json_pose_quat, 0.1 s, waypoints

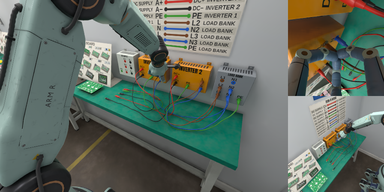R 608 47 164, 57 26 -78, -82 21 -54, 0, tips 0 -4 130, 9 5 134, -8 6 134. Camera -2 -275 519, 66 47 -58, 55 -84 -6
{"arm": {"position": [0.608, 0.047, 0.164], "rotation": [0.320, -0.622, 0.708, -0.098], "gripper": 0.000, "thumb": [0.000, -0.004, 0.130], "index": [0.009, 0.005, 0.134], "middle": [-0.008, 0.006, 0.134]}}

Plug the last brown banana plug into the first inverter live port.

{"arm": {"position": [0.618, 0.047, 0.164], "rotation": [0.321, -0.622, 0.708, -0.099], "gripper": 0.004, "thumb": [0.000, 0.005, 0.123], "index": [-0.010, -0.006, 0.116], "middle": [0.011, -0.006, 0.116]}}
